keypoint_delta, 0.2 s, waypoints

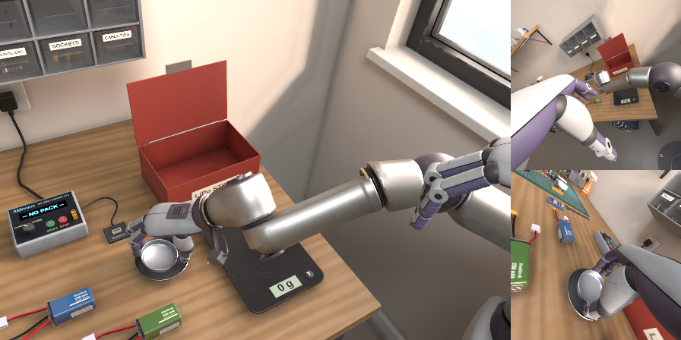R -121 695 489, -17 98 8, -97 -18 16, 66, tips 15 11 137, 26 94 138, 5 94 138, -11 28 71. L 267 315 272, 0 100 0, 84 0 -54, 106, tips 17 12 136, 28 -115 137, 6 -116 138, -18 -116 134. Camera 723, 6 68 73, 100 -9 0

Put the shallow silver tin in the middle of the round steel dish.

R500499500504501500494498501t500498500i500502500m500502500r500500500 L500500500
